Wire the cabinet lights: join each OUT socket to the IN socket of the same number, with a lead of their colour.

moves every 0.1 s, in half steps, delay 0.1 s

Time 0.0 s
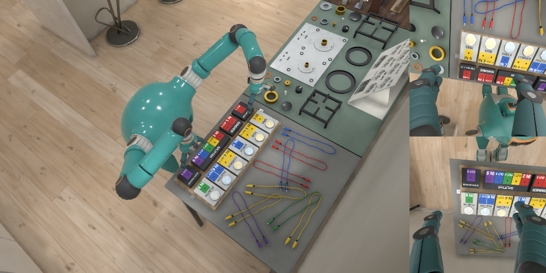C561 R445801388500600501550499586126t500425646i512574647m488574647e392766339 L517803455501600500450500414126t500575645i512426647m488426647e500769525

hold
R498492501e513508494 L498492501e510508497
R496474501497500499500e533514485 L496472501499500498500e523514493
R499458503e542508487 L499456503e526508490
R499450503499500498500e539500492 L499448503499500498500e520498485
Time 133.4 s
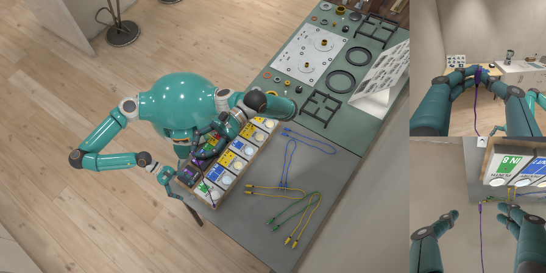C561 R432834359572555458550500586069t500456646i512543647m488542646e315801387 L464705343424509436436500576007t500512645i512489646m488488646e541760411

hold
R500500500499500498500
hold
hold
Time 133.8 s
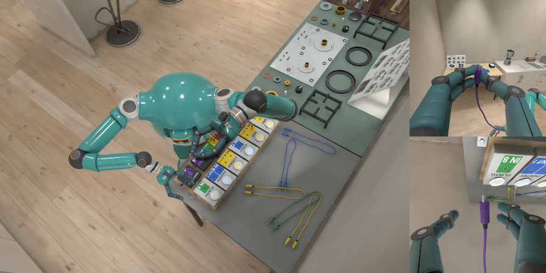C561 R432834359573554458550500586069t500456646i512543647m488542646e315801387 L465705343424509436436500576007t500512645i512489646m488488646e541760411

hold
hold
hold
hold
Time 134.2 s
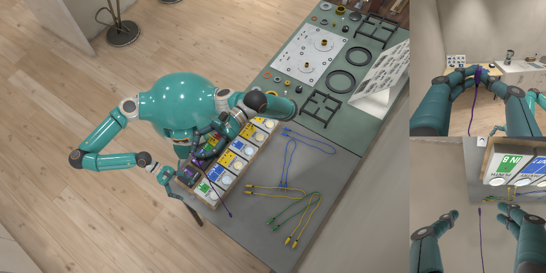C561 R432834359573554458550500586069t500456646i512543647m488542646e315801387 L465705343424509436436500576007t500512645i512489646m488488646e541760411

hold
hold
hold
hold
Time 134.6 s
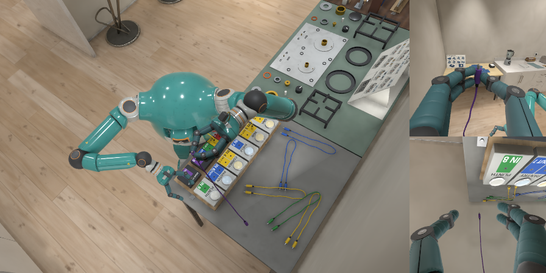C561 R432834359573554458550500586069t500456646i512543647m488542646e315801387 L465705343424509436436500576007t500512645i512489646m488488646e541760411

hold
Li500514494
hold
hold
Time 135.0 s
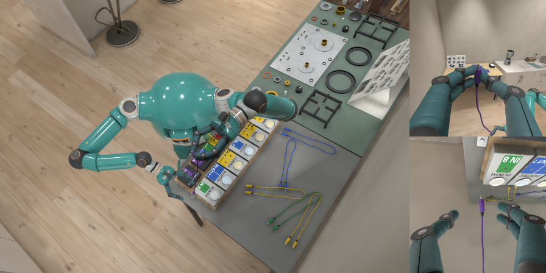C561 R432834359573554458550500586069t500456646i512543647m488542646e315801387 L464705343424509436436500576007t500512645i512489646m488488646e541760411

hold
hold
hold
hold
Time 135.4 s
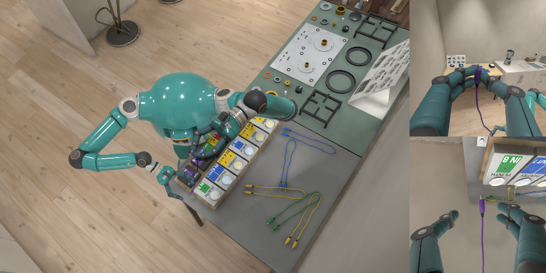C561 R432834359573554458550500586069t500456646i512543647m488542646e315801387 L464705343424509436436500576007t500512645i512489646m488488646e541760411

hold
hold
hold
hold
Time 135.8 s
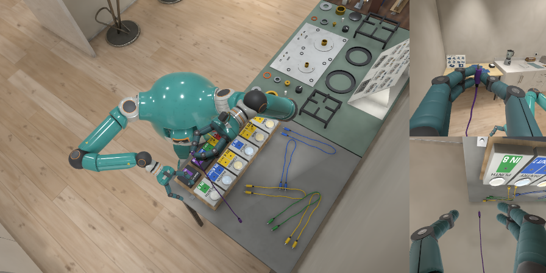C561 R432834359573554458550500586069t500456646i512543647m488542646e315801387 L464705343424509436436500576007t500512645i512489646m488488646e541760411

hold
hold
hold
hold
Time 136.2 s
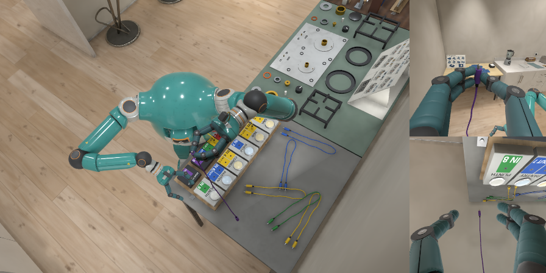C561 R432834359573554458550500586069t500456646i512543647m488542646e315801387 L464705343424509436436500576007t500512645i512489646m488488646e541760411

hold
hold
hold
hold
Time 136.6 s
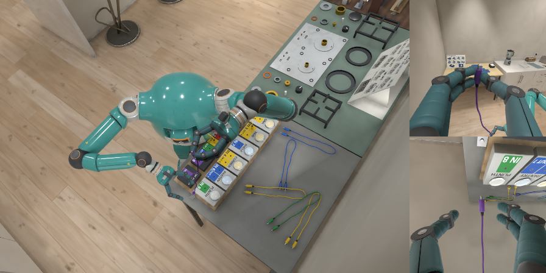C561 R432834359573554458550500586069t500456646i512543647m488542646e315801387 L464705343424509436436500576007t500512645i512489646m488488646e541760411

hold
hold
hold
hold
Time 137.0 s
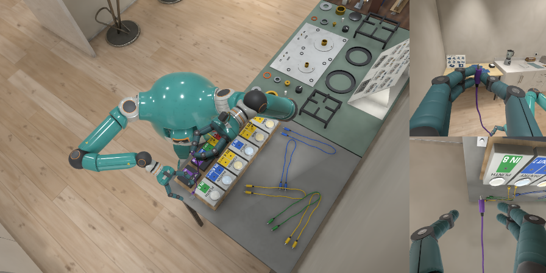C561 R432834359573554458550500586069t500456646i512543647m488542646e315801387 L464705343424509436436500576007t500512645i512489646m488488646e541760411

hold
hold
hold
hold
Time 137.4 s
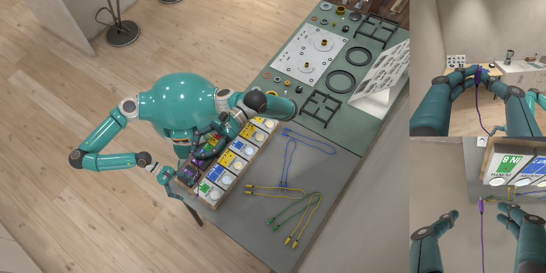C561 R432834359573554458550500586069t500456646i512543647m488542646e315801387 L464705343424509436436500576007t500512645i512489646m488488646e541760411

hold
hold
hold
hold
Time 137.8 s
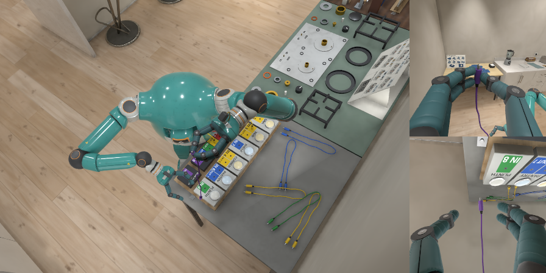C561 R432834359573554458550500586069t500456646i512543647m488542646e315801387 L464705343424509436436500576007t500512645i512489646m488488646e541760411

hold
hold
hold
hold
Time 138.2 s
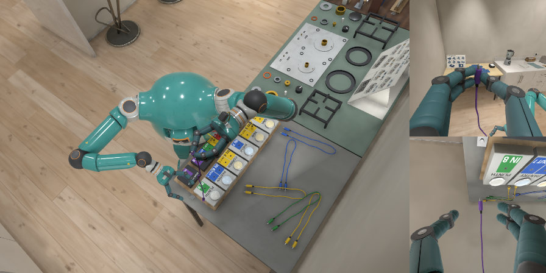C561 R432834359573554458550500586069t500456646i512543647m488542646e315801387 L464705343424509436436500576007t500512645i512489646m488488646e541760411

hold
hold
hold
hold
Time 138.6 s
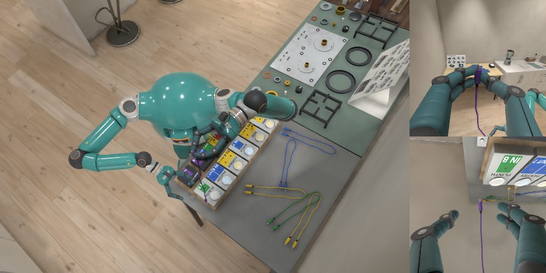C561 R432834359573554458550500586069t500456646i512543647m488542646e315801387 L464705343424509436436500576007t500512645i512489646m488488646e541760411

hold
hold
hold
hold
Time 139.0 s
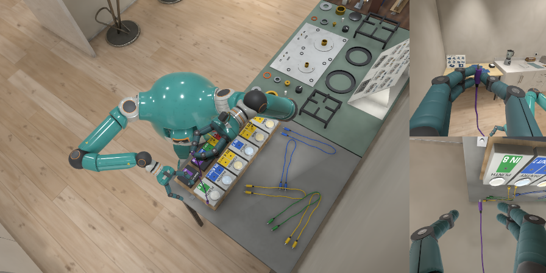C561 R432834359573554458550500586069t500456646i512543647m488542646e315801387 L464705343424509436436500576007t500512645i512489646m488488646e541760411

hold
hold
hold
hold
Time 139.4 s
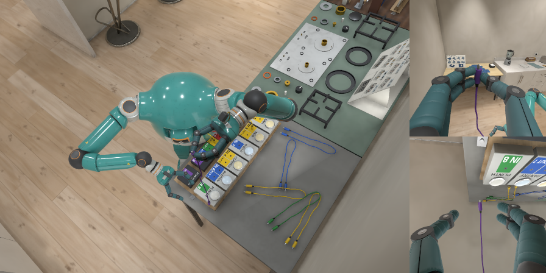C561 R432834359573554458550500586069t500456646i512543647m488542646e315801387 L464705343424509436436500576007t500512645i512489646m488488646e541760411

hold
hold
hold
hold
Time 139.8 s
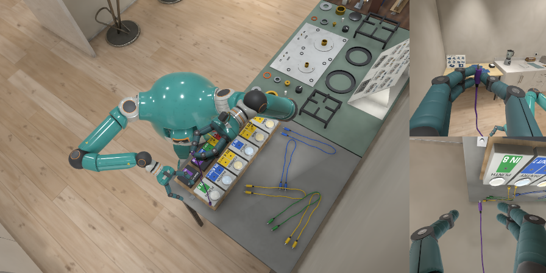C561 R432834359573554458550500586069t500456646i512543647m488542646e315801387 L464705343424509436436500576007t500512645i512489646m488488646e541760411

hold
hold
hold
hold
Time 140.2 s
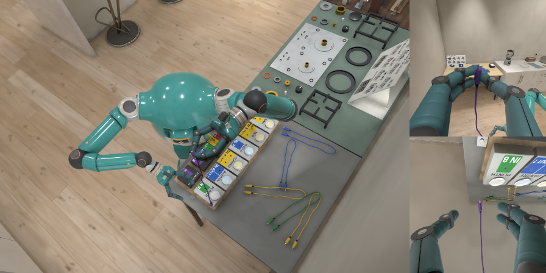C561 R432834359573554458550500586069t500456646i512543647m488542646e315801387 L464705343424509436436500576007t500512645i512489646m488488646e541760411

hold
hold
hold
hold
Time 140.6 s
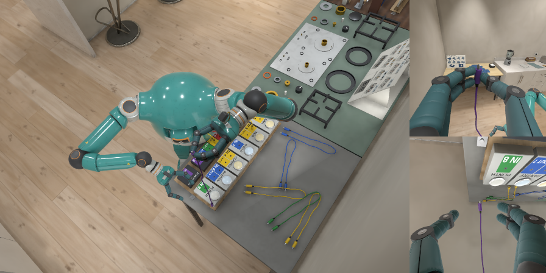C561 R432834359573554458550500586069t500456646i512543647m488542646e315801387 L464705343424509436436500576007t500512645i512489646m488488646e541760411

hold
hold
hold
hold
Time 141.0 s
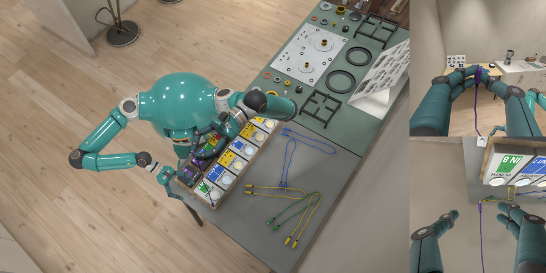C561 R432834359573554458550500586069t500456646i512543647m488542646e315801387 L464705343424509436436500576007t500512645i512489646m488488646e541760411

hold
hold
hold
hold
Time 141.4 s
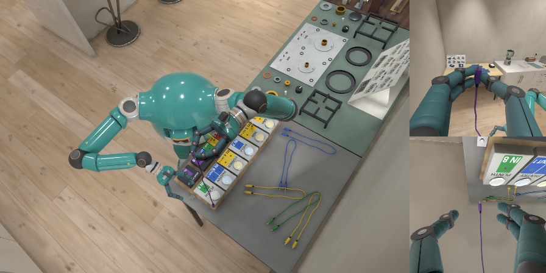C561 R432834359573554458550500586069t500456646i512543647m488542646e315801387 L464705343424509436436500576007t500512645i512489646m488488646e541760411

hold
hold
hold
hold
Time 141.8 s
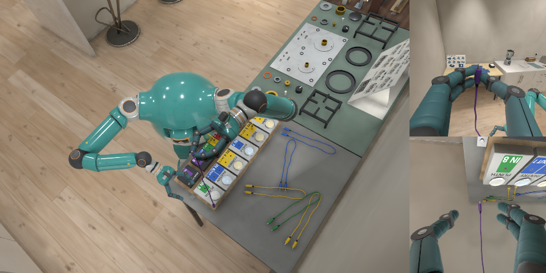C561 R432834359573554458550500586069t500456646i512543647m488542646e315801387 L464705343424509436436500576007t500512645i512489646m488488646e541760411

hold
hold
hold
Lt500486494i500514493
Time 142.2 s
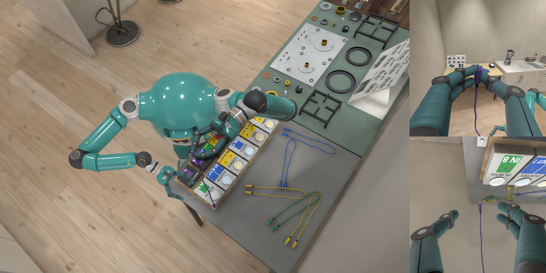C561 R432834359573554458550500586069t500456646i512543647m488542646e315801387 L464705343424509436436500576007t500512645i512489646m488488646e541760411

hold
R511502494t500507500i500492500m500492500
R531508484501500502500t500512500i500488500m500488500
R557514467501500504500t500512500i500488500m500488500
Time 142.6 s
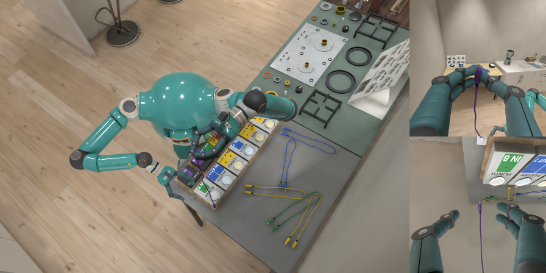C561 R434835358573554458550500586062t500460646i512539647m488539647e315801386 L464705343424509436436500576007t500512645i512489646m488488646e541760411

R582518455499500504500t500504500i500497500m500497500
R588520453499500504500t500505499i500496499m500496499
R571516461499500504500t500503500i500497500m500498500
R545512475t500505500i500495500m500495500
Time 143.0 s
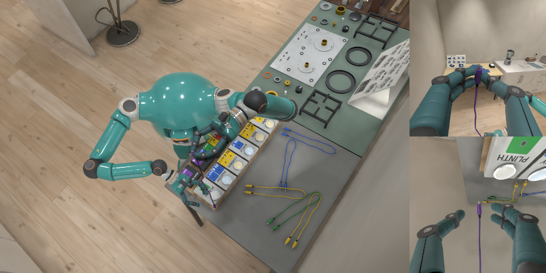C561 R451839349571557458550501587045t500469645i512531646m488531646e332805377 L465705343424509436435500576007t500513645i512490645m488489646e541760411

R520504490t500501500i500499500m500499500 L498498501
Rt500507498i500495499m500495499
Rt500501500i500498500m500498500
Rt500505499i500496500m500496500
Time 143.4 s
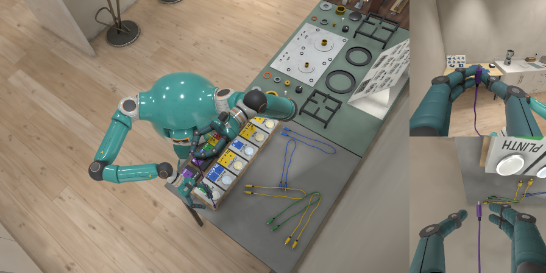C561 R455840347570557458550502587035t500474645i512526646m488527646e339806374 L464705343424509436436500576007t500513645i512490645m488489646e541760411

Rt500498501i500500501m500500501
hold
Ri500501500 Lt500484493i500512495
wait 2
R516502491t500505500i500495500m500495500
